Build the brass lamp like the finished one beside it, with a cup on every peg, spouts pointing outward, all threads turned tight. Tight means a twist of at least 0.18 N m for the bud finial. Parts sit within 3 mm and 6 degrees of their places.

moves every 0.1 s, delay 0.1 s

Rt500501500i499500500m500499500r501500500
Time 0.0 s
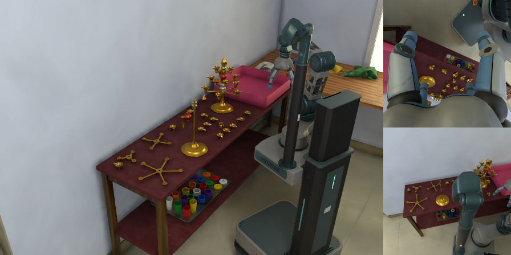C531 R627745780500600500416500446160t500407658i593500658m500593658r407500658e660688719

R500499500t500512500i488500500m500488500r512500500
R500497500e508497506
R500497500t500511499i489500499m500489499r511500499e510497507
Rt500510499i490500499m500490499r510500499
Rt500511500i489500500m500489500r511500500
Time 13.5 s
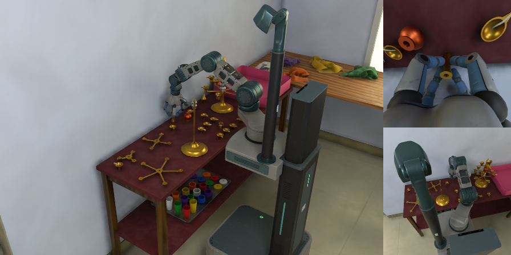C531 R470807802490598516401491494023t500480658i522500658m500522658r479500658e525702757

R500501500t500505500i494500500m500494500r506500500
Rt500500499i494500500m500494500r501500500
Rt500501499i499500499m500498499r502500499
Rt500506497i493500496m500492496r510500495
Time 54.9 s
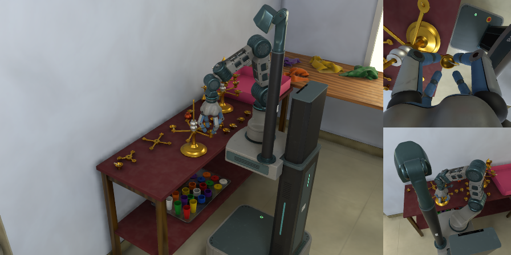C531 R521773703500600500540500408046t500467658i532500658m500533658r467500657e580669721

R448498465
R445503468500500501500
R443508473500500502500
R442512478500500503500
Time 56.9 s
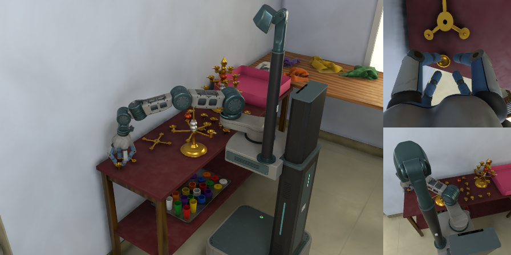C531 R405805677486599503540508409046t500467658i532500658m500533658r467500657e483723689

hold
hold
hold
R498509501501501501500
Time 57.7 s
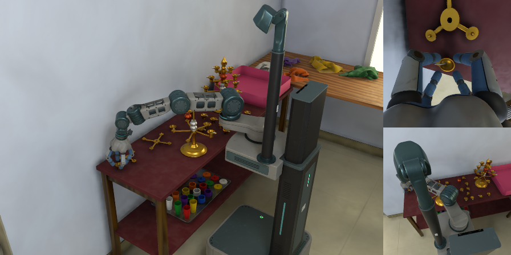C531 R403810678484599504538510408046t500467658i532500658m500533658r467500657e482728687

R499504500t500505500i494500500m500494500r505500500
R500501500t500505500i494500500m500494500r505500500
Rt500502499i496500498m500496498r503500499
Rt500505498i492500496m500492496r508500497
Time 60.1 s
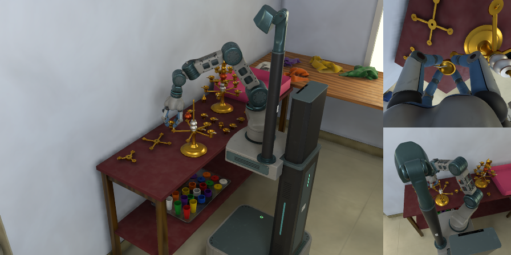C531 R472773718483598498570511430033t500474657i526500657m500526657r473500657e548678724

hold
hold
hold
hold
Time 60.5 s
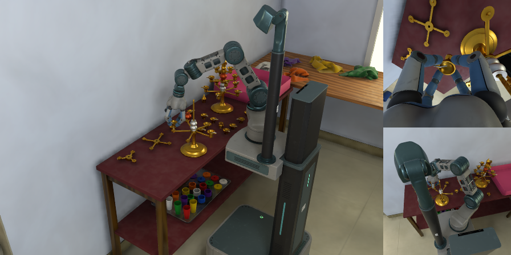C531 R474773720483599498571510430033t500474657i526500657m500526657r473500657e550678724

hold
R499506501499490500500
R497512501499482500500e494508504
R498512502499486500500e495509504
R500508500
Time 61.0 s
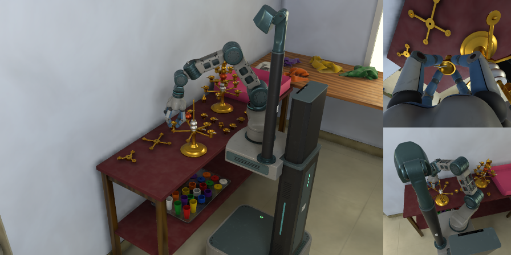C531 R473775720484599496577510437033t500474657i526500657m500526657r473500657e548680725

R501506499
R501507500
hold
hold
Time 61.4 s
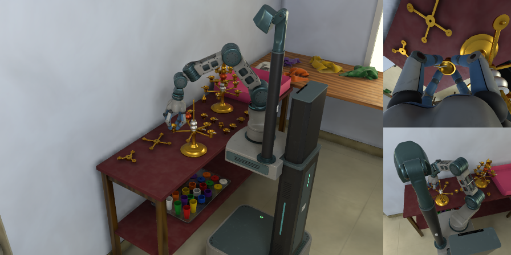C531 R473779720484599494582509444033t500474657i526500657m500526657r473500657e547681726

R500500500
hold
Rt500505498i491500496m500491496r509500496
Rt500502499i497500499m500497499r503500499
Rt500499500i501500500m500501500r499500500
Rt500497500i503500500m500503500r497500500
Rt500496500i504500500m500504500r496500500
hold
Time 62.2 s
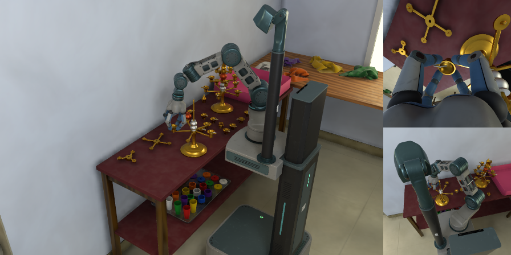C531 R473780720484599494582510444037t500472657i527500657m500528657r471500657e547681726

Ri504500500m500503500
Rt500498500m500502500
Rr499500500
Rm500501500
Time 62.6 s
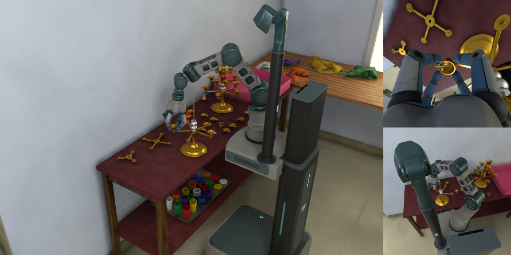C531 R473780720484599494582510444044t500468657i532500657m500532657r468500657e547681726

R501497500i501500500
R503484501
R504473506500502500500
R502477523499511498500
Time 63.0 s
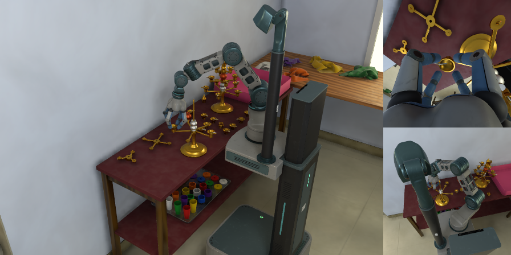C531 R474777720484599494582510444046t500467657i533500657m500532657r468500657e548680726

R498491542498521496500
R494505553497530495500
R493514554497535494500
R492522550497538494500
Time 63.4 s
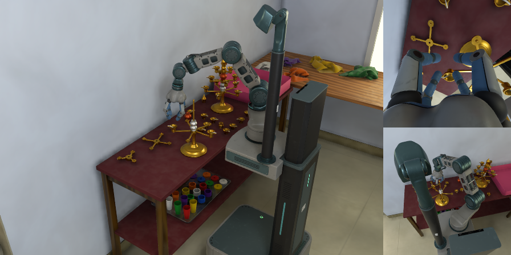C531 R473772735487599495564505423046t500467657i533500657m500532657r468500657e548680731

R491528547498540494500
R491532543499540495500
R492536540500540495500e476525517
R493541537501539496500e475530517
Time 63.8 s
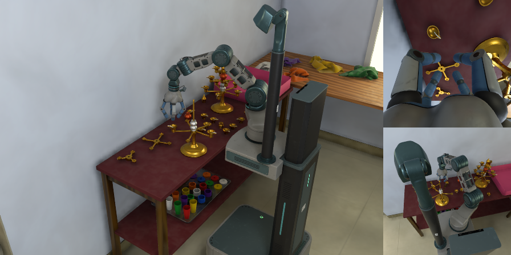C531 R470785758494600497504497400046t500467657i533500657m500532657r468500657e538688740

R494544535501537496500
R498541532501530497500
R502534527502522498500
R503519516502512499500
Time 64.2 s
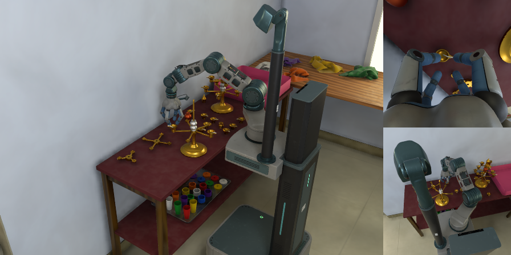C531 R469803772500600499456499410046t500467657i533500657m500532657r468500657e528700748

R501506504501504500500
hold
hold
hold
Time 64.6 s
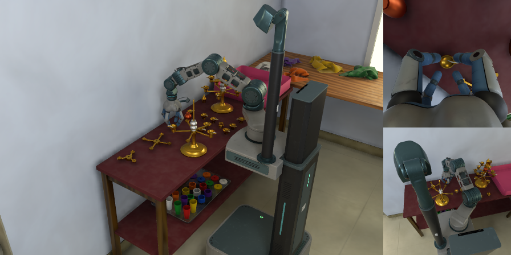C531 R470806775500600500450500413046t500467657i533500657m500532657r468500657e526703750

R500500500
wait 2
R500507500500501501500
R500515500
R500516500500501500500
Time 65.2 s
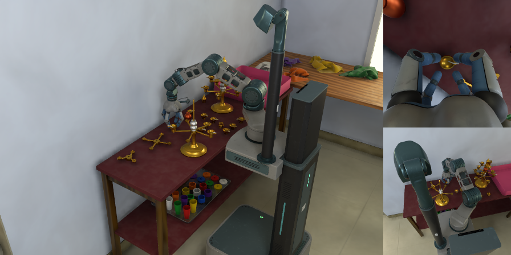C531 R470807775500600500450500414046t500467657i533500657m500532657r468500657e526704750

R500512500t500504500i495500500m500495500r504500500
R500507500
R500504500r504500500
Rt500504500i495500500m500495500r504500500
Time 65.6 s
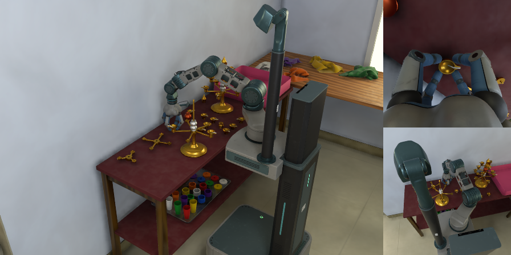C531 R470812775500600500449500414039t500471657i529500657m500529657r470500657e524707750

Rt500499500i499500500m500501500r505500500
Rt500501500i497500499m500498499r502500499
Rt500504498i493500497m500492497r507500497
R500498500t500506498i490500496m500490496r509500496
R501486500500504500500t500504498i492500497m500492497r507500497
R501472499500510500500t500504499i491500497m500492497r508500497
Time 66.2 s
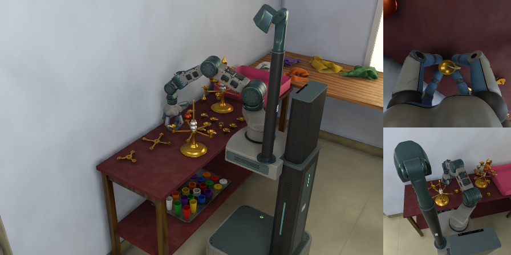C531 R470813775500600500449500414037t500472657i528500657m500527657r472500657e524707750

R504466495500524500500
R507468491499538500500t500505498i490500496m500491496
R508472490499544500500t500506498i489500496m500490496r510500496e515481493
R509475490500545500500t500507497i488500495m500489495r511500495e514483492
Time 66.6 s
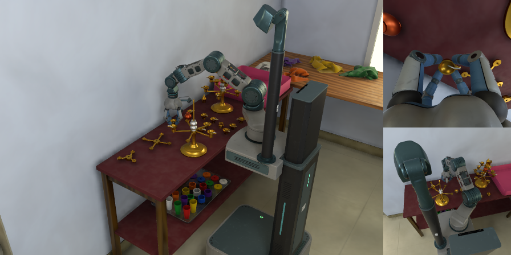C531 R471800773499600500423500436036t500472657i528500657m500527657r473500657e529698748

R509478489500546499500i487500495m500488495r512500495e512485492
R509480488499546499500
R510482488499546500500
R510482488500546500500
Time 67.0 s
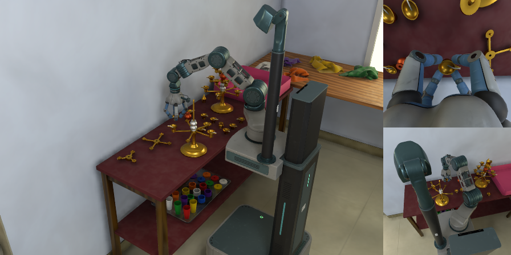C531 R474791768500600500401500489035t500472656i527500657m500527657r473500657e534691744

R510482488500546500500
R509483487499546500500
R510483487499547500500
R511484487499547499500
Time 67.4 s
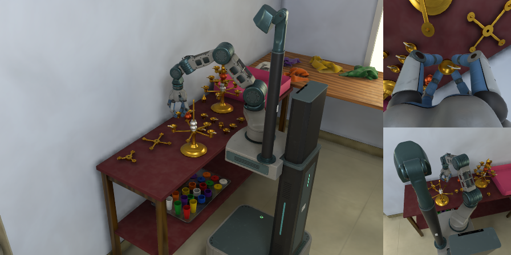C531 R479783763499600500420499561035t500472656i527500657m500527657r473500657e540684741

R512484485499546499500
R513485484500546500500e517489491
R515486482500546500500e519490491
R517487481499545500500e519491492
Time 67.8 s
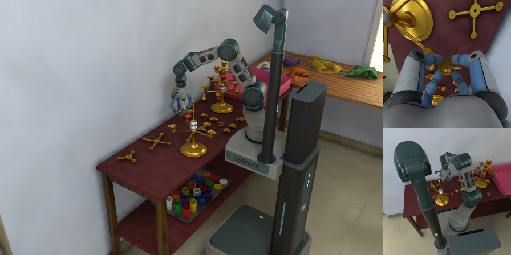C531 R484776756500600500477500597035t500472656i527500657m500527657r473500657e546679737

R517493479499542500500
R516499479500537499500
R511501486500523499500
hold
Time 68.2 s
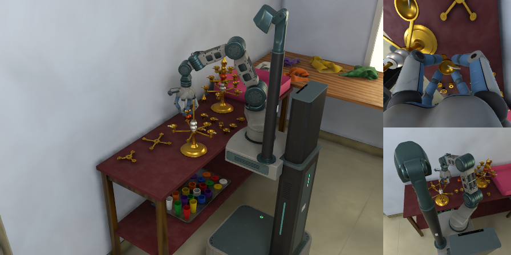C531 R491773747500600500537500593035t500472656i527500657m500527657r473500657e553675733

hold
hold
hold
hold
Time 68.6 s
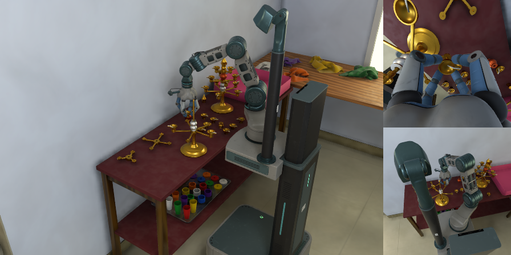C531 R492773746500600500544500590035t500472656i527500657m500527657r473500657e554674732

hold
R499506500500499501500
R498512500500498501500
R498512500
R499508500
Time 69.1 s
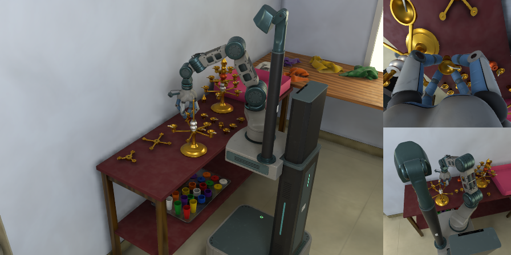C531 R491776746499600500542500591035t500472656i527500657m500527657r473500657e553675733

R501507500500500501500
R501507499
hold
hold
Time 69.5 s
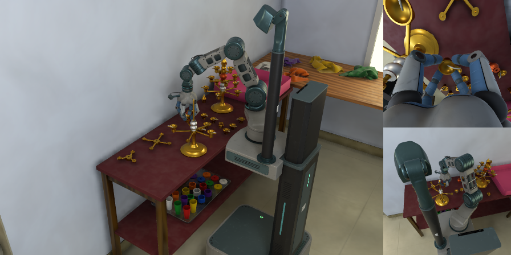C531 R491780746499600500542501591035t500472656i527500657m500527657r473500657e552676733

hold
Rt500505498i490500496m499491497r508500497
Rt500502499i497500499m500497499r503500499
Rt500499500i501500500m500501500r499500500
Rt500497500i503500500m500503500r497500500
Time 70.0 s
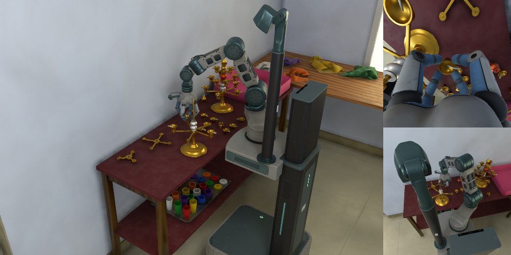C531 R491779746499600500542501591037t500472657i528500657m500527657r472500657e552676733

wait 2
Ri502500500m500502500r498500500
Rt500499500i502500500m500502500
R500497500t500499501i502500500m500502500r498500500
R500486500t500499501m500502500
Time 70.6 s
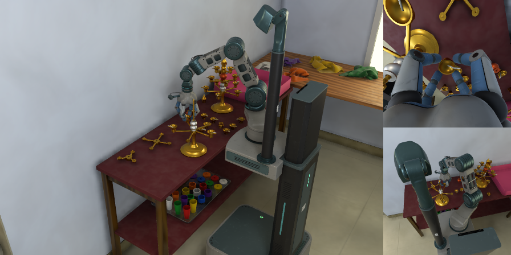C531 R491779746499600500542501591042t500469657i531500657m500530657r469500657e552676733

R502475502500499500500
R509473508500494500500t500499500
R518480516500488499500
R525496527500482499500
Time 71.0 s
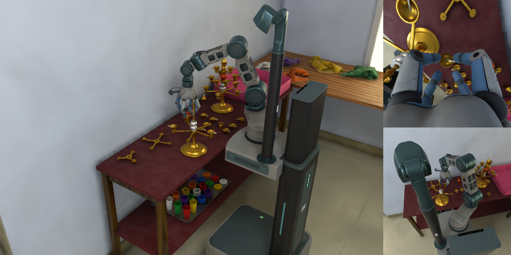C531 R493771747498600500539501592046t500468657i532500657m500533657r468500657e556673732

R529513534500477499500
R529526537500475499500
R527533537500475500500
R524539536500479500500
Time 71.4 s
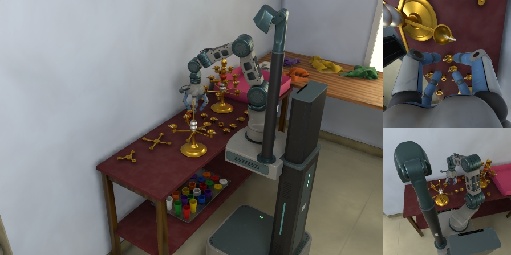C531 R503773758499600500513500599047t500467657i532500657m500533657r468500657e562673736

R522542534501484500500
R520545532501491500500e493519523
R520545530e493522525
R518540525e494520522
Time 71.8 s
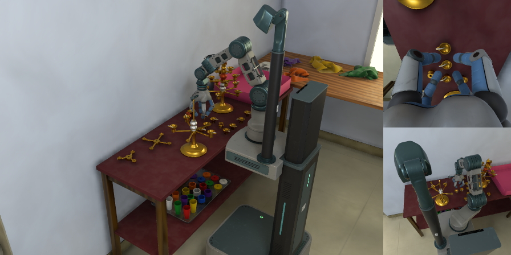C531 R514792775500600500485500599047t500467657i532500657m500533657r468500657e560680746

R515531518
R508517509
R503505503
R500500500
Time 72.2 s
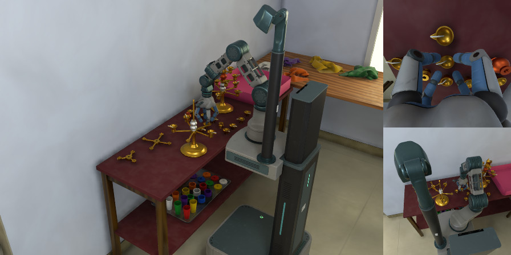C531 R520805782500600499484501599047t500467657i532500657m500533657r468500657e558686753

hold
hold
R500503499500490500500
R499506499500482499500
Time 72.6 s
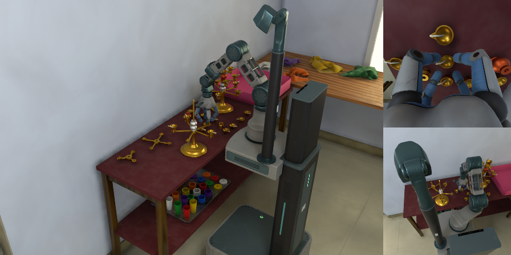C531 R521806783500600500484500599047t500467657i532500657m500533657r468500657e558686753

R499509500500486499500
R500510500
R501511500
R500511500t500505500i495500500m500496500r504500500
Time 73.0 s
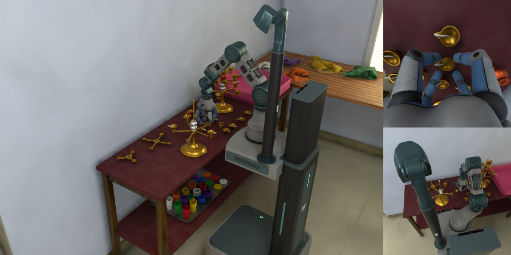C531 R520809782501600500467500594047t500467657i532500657m500533657r468500657e556688754

R499507500
R500503500i495500500m500496500
R500501500t500505500i495500500m500496500r504500500
Rt500499500i499500500m500496500r499500500
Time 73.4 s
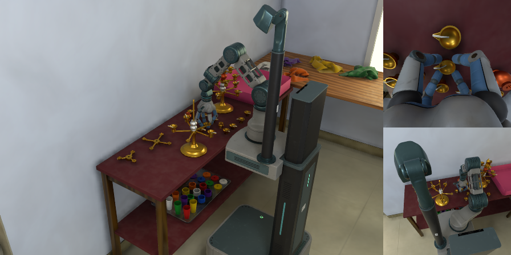C531 R520812782501600500467500595039t500471657i529500658m500530657r470500657e555690755

Rt500502499i496500498m500497499r503500499
Rt500505497i491500496m500492496r508500496
R501498500t500509496i487500494m500488494r514500494
R501486499500499500500t500508497i488500495m500488495r513500495
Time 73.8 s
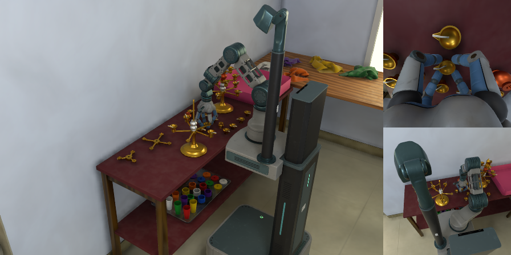C531 R520813783501600500467500595038t500472657i527500657m500528658r470500657e555690755

R500472495500496500500
R501462480500487501500
R502459465500477500500
R503458458500470500500
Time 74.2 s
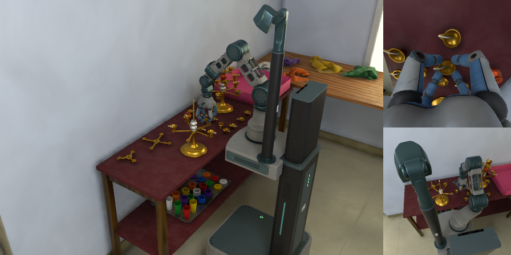C531 R520805781500600500463500593035t500473656i526500657m500527657r472500656e560684750

R502460457500466499500
R502461458500465499500
R502462457500464499500
R502464454499465499500
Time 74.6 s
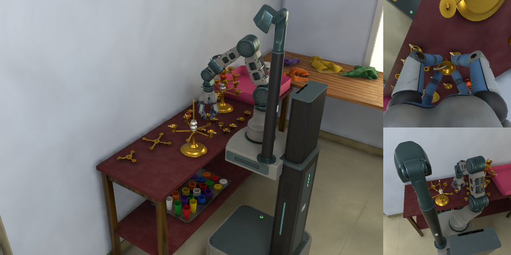C531 R521785761500600501422499563035t500473656i526500657m500527657r472500656e571673736

R502468452499467499500
R502482456500474499500
R502497462500481499500
R501503478499490499500
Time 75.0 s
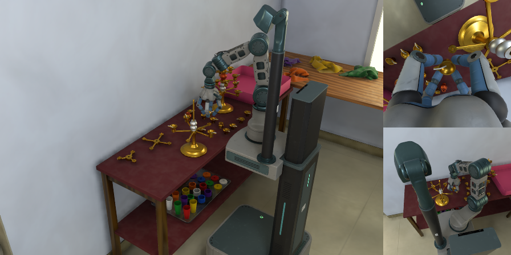C531 R522773742499600502402499522035t500473656i526500657m500527657r472500656e582669728

R500501492
hold
hold
hold
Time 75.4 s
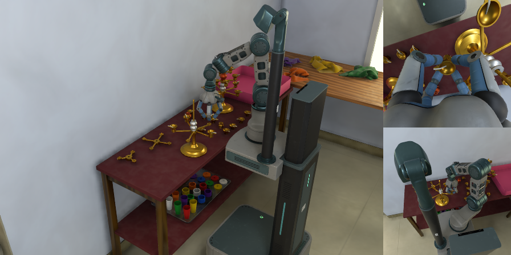C531 R522773737500600501401500513035t500473656i526500657m500527657r472500656e582668727

hold
hold
R501506500500500501500
R501511500500501501500
R501511500
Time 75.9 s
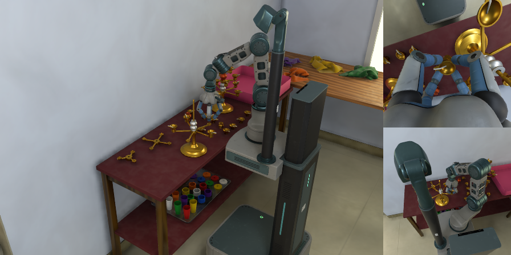C531 R523775737500600501401500513035t500473656i526500657m500527657r472500656e582668727

R499508500
R499507500
R499506499
R500504499
